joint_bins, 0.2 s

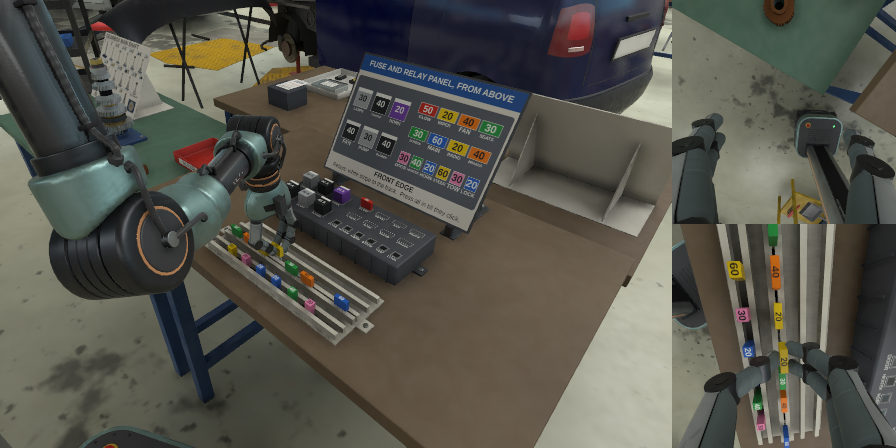R joints -15 19 106 16 -85 31, 357 -334 920, 9 -4 -99, 90 -43 10, 2, tips 0 -11 144, 12 9 146, -12 9 146. L joints 23 21 92 21 -114 91, 514 361 1084, 0 0 -100, 0 -100 0, 126, tips 0 75 145, 12 -74 147, -12 -74 147. Torso joints 931. Base. Camera -226 -625 1442, 78 23 -59, 29 -96 1

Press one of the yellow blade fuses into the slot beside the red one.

143 146 123 148 119 131 0 128 128 128 128 128 128 128 128 128 128 128 127 127 128 128 255 128 128 128 128 128 128 128 128 128 128 128 128 128
